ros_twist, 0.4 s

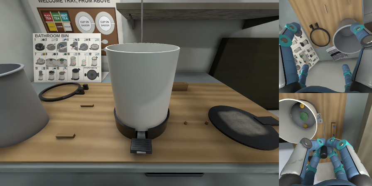R 527 -7 396, 11 5 -99, 69 -72 4, 0, tips 0 -8 122, 5 0 121, 0 4 121, -7 0 122. L 424 270 385, 22 0 -98, -89 -42 -20, 116, tips 0 64 123, 65 0 123, 0 -65 123, -65 0 123. Base. Head 0 32. Camera 166 0 272, 85 0 -52, 0 -100 0

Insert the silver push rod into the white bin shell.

right_twist: {linear: {x: 0.000, y: 0.000, z: 0.000}, angular: {x: 0.04, y: 0.14, z: 0.00}}
right_gripper: {position: 0.000}
right_thumb: {thumb_x: 0.000, thumb_y: 0.000, thumb_z: 0.000}
right_index: {index_x: 0.000, index_y: 0.000, index_z: 0.002}
right_middle: {middle_x: 0.000, middle_y: 0.000, middle_z: 0.002}
right_ring: {ring_x: 0.000, ring_y: 0.000, ring_z: 0.003}
left_twist: {linear: {x: 0.000, y: 0.000, z: 0.000}, angular: {x: 0.00, y: 0.00, z: 0.00}}
left_gripper: {position: 0.116}
left_thumb: {thumb_x: 0.000, thumb_y: 0.000, thumb_z: 0.000}
left_index: {index_x: 0.000, index_y: 0.000, index_z: 0.000}
left_middle: {middle_x: 0.000, middle_y: 0.000, middle_z: 0.000}
left_ring: {ring_x: 0.000, ring_y: 0.000, ring_z: 0.000}
cmd_vel: {linear: {x: 0.000, y: 0.000}, angular: {z: 0.000}}
head: {pan: 0.00, tilt: 0.00}
